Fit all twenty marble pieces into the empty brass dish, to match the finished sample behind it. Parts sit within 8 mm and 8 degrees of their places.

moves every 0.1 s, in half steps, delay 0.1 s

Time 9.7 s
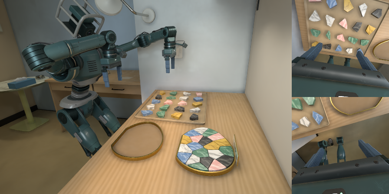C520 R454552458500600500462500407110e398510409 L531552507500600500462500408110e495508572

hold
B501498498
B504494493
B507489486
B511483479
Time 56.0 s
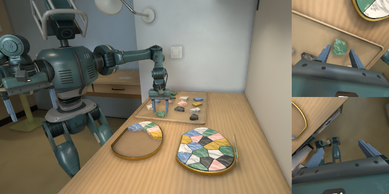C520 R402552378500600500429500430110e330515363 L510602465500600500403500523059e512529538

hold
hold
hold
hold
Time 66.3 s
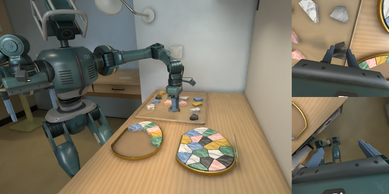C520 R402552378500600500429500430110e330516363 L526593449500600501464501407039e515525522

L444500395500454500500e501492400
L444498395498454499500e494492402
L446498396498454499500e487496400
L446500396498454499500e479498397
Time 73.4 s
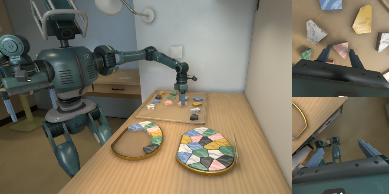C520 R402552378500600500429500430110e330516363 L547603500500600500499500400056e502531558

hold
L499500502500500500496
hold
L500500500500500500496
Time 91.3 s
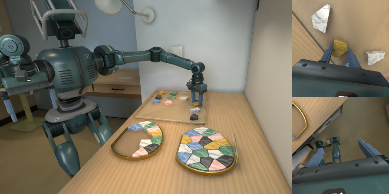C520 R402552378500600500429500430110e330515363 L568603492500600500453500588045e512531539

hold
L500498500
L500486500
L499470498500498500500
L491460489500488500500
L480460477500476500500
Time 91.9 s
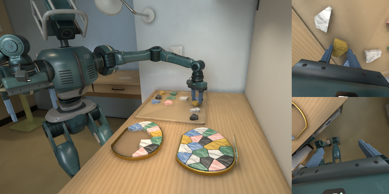C520 R402552378500600500429500430110e330515363 L567598491500600500449500586045e511529540

L464468462500460500500
L449478447500444500500e502484494
L439488433500428500500
L429496424500418500500
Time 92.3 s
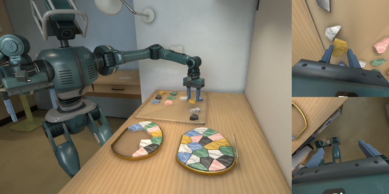C520 R402552378500600500429500430110e330516363 L557593480501600500419501558045e511526539

L424500420499414502500
L426500421499412502500
L424500418500412500500e509486457
L424500418500412500500
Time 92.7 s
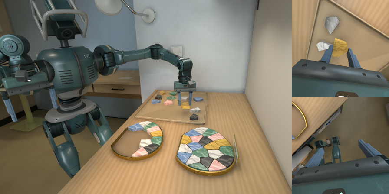C520 R402552378500600500429500430110e330516363 L540593462501600501400501496045e513525531

L426498421500412500500
L426498421498412501500
L426500421498412499500
L424500418500412500500e502490425
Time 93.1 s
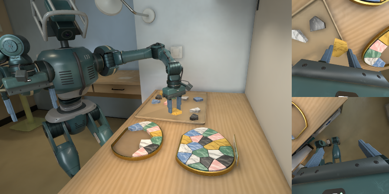C520 R402552378500600500429500430110e331516363 L523593444501600501424501435045e515524518

L424500418500412500500e497488420
L426500421498412499500e493492420
L426500421498412499500e488494423
L426498421498414499500e482496415
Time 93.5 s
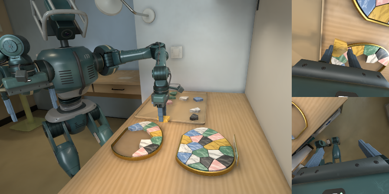C520 R402552378500600500429500430110e330516363 L506593427501600501481501402045e513521499

L431504425498418499500e478498420
L437510433498426501500e476500428
L449516447499440502500
L464518460500456500500
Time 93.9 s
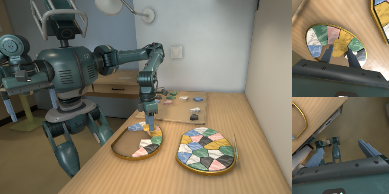C520 R402552378500600500429500430110e330515363 L492595412500600501536501407045e508522483

L478516475498474499500
L489512488498486499500
L497506497
L500502500
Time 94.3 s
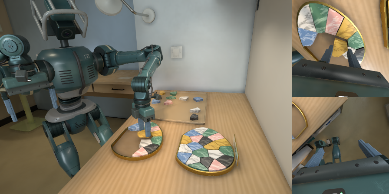C520 R402552378500600500429500430110e330515363 L488598408500600500548500412045e506523479

hold
hold
L501504502
L501508502
L502510501
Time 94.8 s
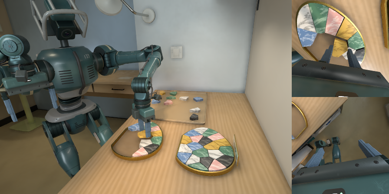C520 R402552378500600500429500430110e330516363 L489599409500600500548500412045e506524480

L502510501
L502512499
L505512497
L505508497
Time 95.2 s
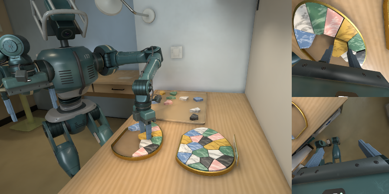C520 R402552378500600500429500430110e330516363 L489601409500600500548500412045e506526479

L502504499500500500510
L500500500500500500506
L500500500
hold
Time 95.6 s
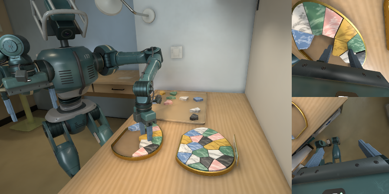C520 R402552378500600500429500430110e330515363 L490602408500600500548500412051e506526479

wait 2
L500484500
L501470502499502502527
L502462513498512501500
L505462531500524500500
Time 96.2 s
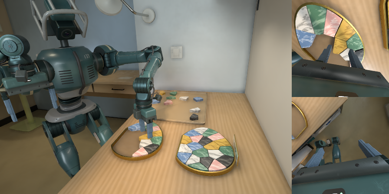C520 R402552378500600500429500430110e330516363 L490597410499600499544499410064e507524481

L509472553500540500500e518476549
L511486572500558500500
L516496591500572500500
L519500604500582500500
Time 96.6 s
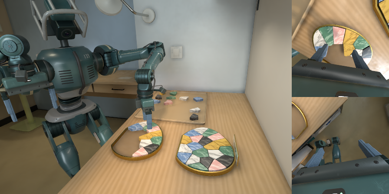C520 R402552378500600500429500430110e330515363 L493593425500600499504499400078e512520497

L519500608500588500500e515498607
L519500610502588499500
L519500610502588499500
L519500610502588501500
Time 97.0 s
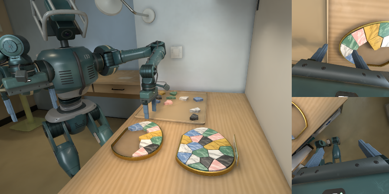C520 R402552378500600500429500430110e330516363 L497592449500600499440499420078e514521521

L519502610500586500500
L519502608500588500500
L521500611502588499500
L521500611502588499500
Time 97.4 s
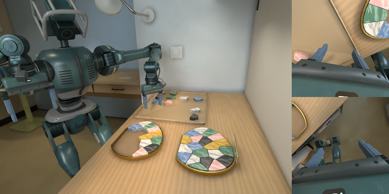C520 R402552378500600500429500430110e330516363 L502592473500600499403500474078e508526548

L519500610500588500500
L519500608500588500500
L521500609502588499500
L521500611502588499500e409536579
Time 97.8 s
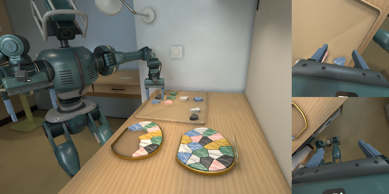C520 R402552378500600500429500430110e330516363 L506592498500600499409500540078e491533572

L519500608500586500500e406538568
L519502604500584500500e407532557
L517510601501580498500e414524543
L517516595501576498500e423516533
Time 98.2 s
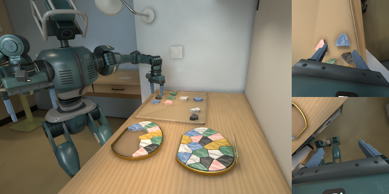C520 R402552378500600500429500430110e330516363 L510593521500600499451501587078e470540585

L515520576502562501500e445508523
L510520555502546501500e465502512
L508518536501530498500e474500509
L502514520501516498500e486500504
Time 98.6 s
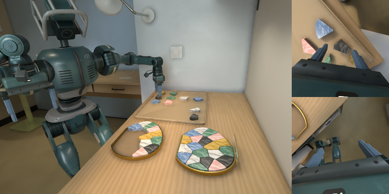C520 R402552378500600500429500430110e330516363 L513597534500600499486501599078e461542589

L500508506
hold
L502500501
hold
L500502500
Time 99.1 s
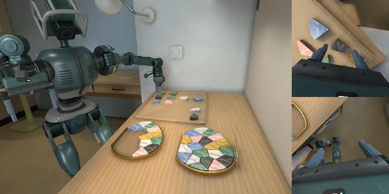C520 R402552378500600500429500430110e330516363 L513598535500600500488500599078e460542589

L498514499
L499526502502500499500
L502522501
L500514500500500500496
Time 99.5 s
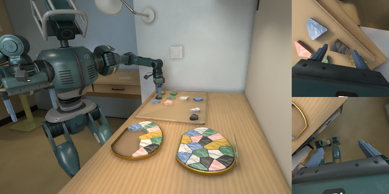C520 R402552378500600500429500430110e330516363 L513602535500600501488499599078e461541589

hold
L498502499500500500496
L500500500
L500500500500500500496
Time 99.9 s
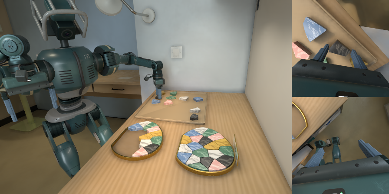C520 R402552378500600500429500430110e330516363 L513603535501600500488500599070e461541589

hold
L500500500500500500496
hold
L500498500
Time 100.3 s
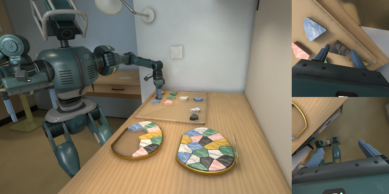C520 R402552378500600500429500430110e330516363 L513603535501600501488500599067e461541589

L500486500
L499472498500498500500e498506499
L496464486500490500500
L493460469500480500500
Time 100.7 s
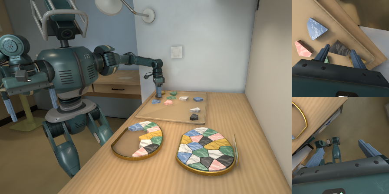C520 R402552378500600500429500430110e330516363 L513598534501600500485500599067e461541589

L488466442500466500500
L481476419500454500500
L477488397500440500500e581488466
L473496381500430500500e601480449
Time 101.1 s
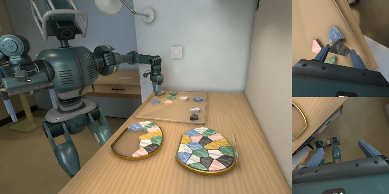C520 R402552378500600500429500430110e330516363 L509593517501600501452500588067e474539583

L471498374498426499500e611464429
L471500374498424499500
L469500374498424501500
L471500374498424501500
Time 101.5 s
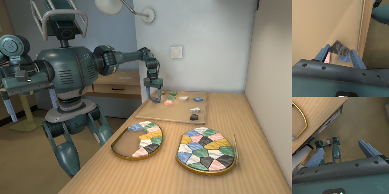C520 R402552378500600500429500430110e330516363 L502593489501600501412500548067e498530564

L471500374498424499500e581456366
L471500374498424499500e563456360
L472498372498424499500
L472498372498424499500
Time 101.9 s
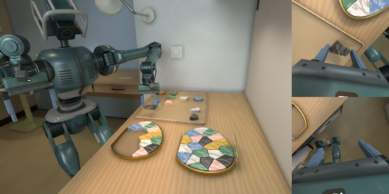C520 R402552378500600500429500430110e330516363 L495593462501600501400501492067e513522532

L472498372498426501500
L472500372498426501500
L474504379498428499500
L475510390498434499500e482500388
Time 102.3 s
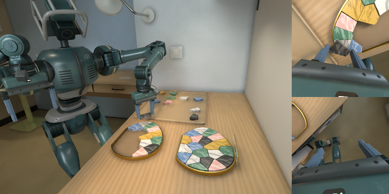C520 R402552378500600500429500430110e330516363 L488593434500600501419501441067e513520502

L481514411496446499500
L489518434496460499500
L494518456498476499500
L497514476500488500500
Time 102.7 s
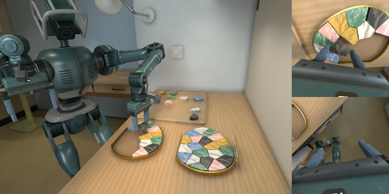C520 R402552378500600500429500430110e330515363 L485597419501600501441501419067e509522487

L499508491498494499500
hold
hold
hold
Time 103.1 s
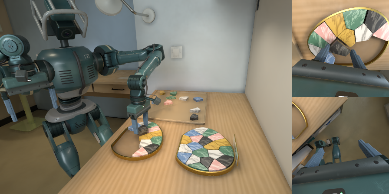C520 R402552378500600500429500430110e330515363 L484598418501600500444500417067e509523486

L500502500501500502500
L500506500
L500510500
L500512500
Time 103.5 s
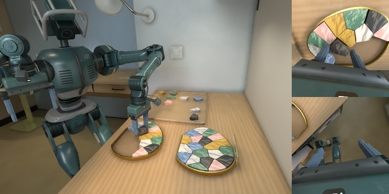C520 R402552378500600500429500430110e330515363 L484599418500600500444500417067e509524486

L504512499
L507512498499500502500
L504508499
L502504499500500500510
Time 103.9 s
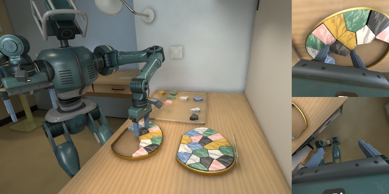C520 R402552378500600500429500430110e330516363 L485602418499600500444499417067e509525486

L500500500500500500506
L500500500
hold
hold
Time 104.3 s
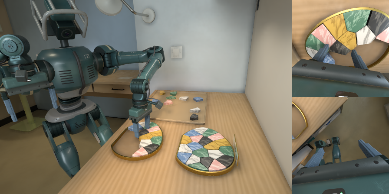C520 R402552378500600500429500430110e330515363 L485602418499600500444499417073e509526486

hold
L500484500501500498500
L501470502499498498496
L506462514499492498500
L513462531500486500500e508470534
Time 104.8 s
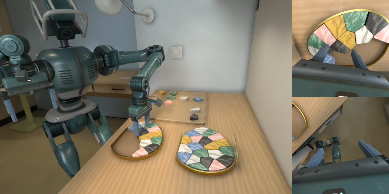C520 R402552378500600500429500430110e330516363 L486598418500600500445500417069e510523488

L524472551500474500496
L533486571502464501500
L542496588502454501496
L546500602500446500500
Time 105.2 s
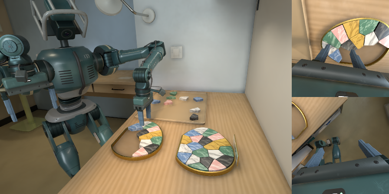C520 R402552378500600500429500430110e330516363 L492592431500600500465500406061e514519504

L549500607500444500496
L551500607500446500500e494504615
L549502607502446501500e485506617
L550500605502446501500e477516610
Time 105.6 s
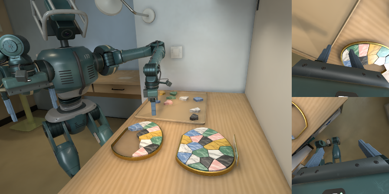C520 R402552378500600500429500430110e330516363 L503592455500600499507499400057e513521531

L549500607502444501500e467518607
L549500607502444501500
L549500607502446499500
L550502605501446498500
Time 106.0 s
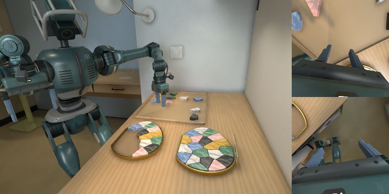C520 R402552378500600500429500430110e330516363 L514592478500600500548500412057e504527555

L548510598500448500500
L544516591502454501500
L534520573502464499500
L525520554502472499500
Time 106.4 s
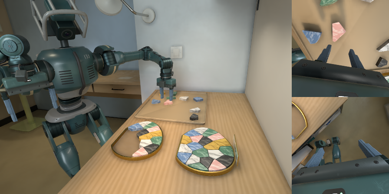C520 R402552378500600500429500430110e330516363 L524595499500600500577500436057e494533569

L515518532500482500500
L508514515500492500500
L502508507
hold
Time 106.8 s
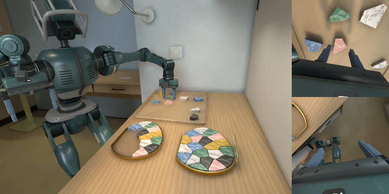C520 R402552378500600500428500430110e330516363 L527598506500600500584500446057e491534571

L500500500
hold
L501502498
L501514498
L502526499
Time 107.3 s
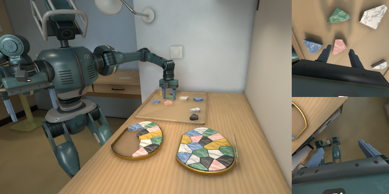C520 R402552378500600500429500430110e330516363 L528600505500600500584500445057e492533571

L502522501
L500512500499498498496
hold
L500502500500500500496
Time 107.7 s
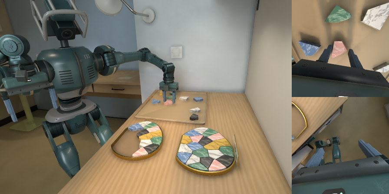C520 R402552378500600500429500430110e330516363 L528603505501600500584499446053e492533571

hold
L500500500500500500496
hold
L500500500500500500496
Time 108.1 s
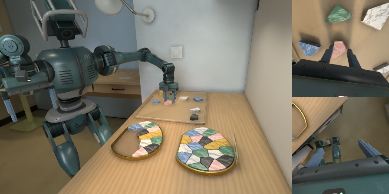C520 R402552378500600500429500430110e330516363 L528603505501600500584499446045e492533571

hold
L500498500
L500484500
L500470500500502500500
L494462492500510500500
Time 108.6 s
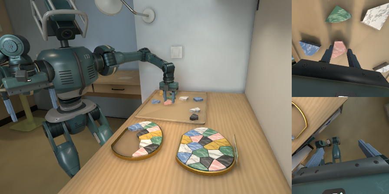C520 R402552378500600500429500430110e330516363 L528601505501600500584499446044e492533571

L487460479500522500500
L479466464500538500500
L473478452500554500500
L464490441500568500500
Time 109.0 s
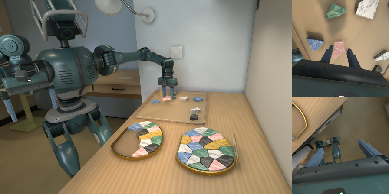C520 R402552378500600500429500430110e330516363 L524593500501600500570499428044e495532568

L458496433500576500500
L459498429500578500500e537478448
L457500428500580500500e538472443
L456500430500580500500
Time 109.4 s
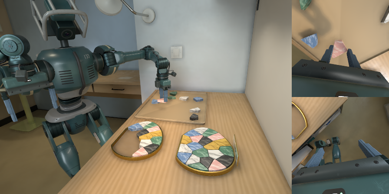C520 R402552378500600500429500430110e330515363 L515592485501600500518500402044e503527557

L458500431499578502500
L456500430499580502500
L456498430500580500500
L456498430500580500500e526476422
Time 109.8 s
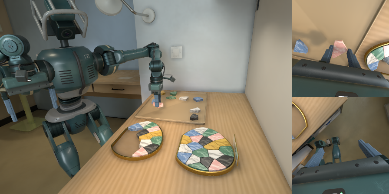C520 R402552378500600500429500430110e330515363 L505593470500600500457500410044e510523541

L457500428500580500500
L459500429500580500500
L456500430499580502500
L456498430498580501500
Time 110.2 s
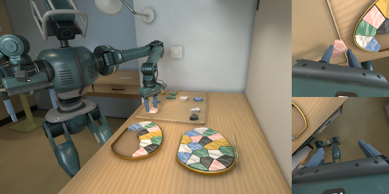C520 R402552378500600500429500430110e330516363 L495593454500600500413500451044e514520522

L458500431498580499500e500488416
L459500429500580500500e496488415
L457500428500578500500
L459504435500574500500
